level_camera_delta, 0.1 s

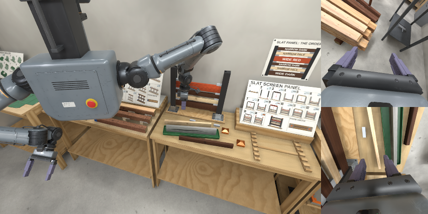R 138 667 939, 0 100 0, -16 0 -99, 52. L -625 709 446, -20 59 -79, -97 -22 8, 94. Base. Camera 840, -2 58 81, 100 4 0

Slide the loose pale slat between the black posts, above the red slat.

R500502500500500500482 L500500500
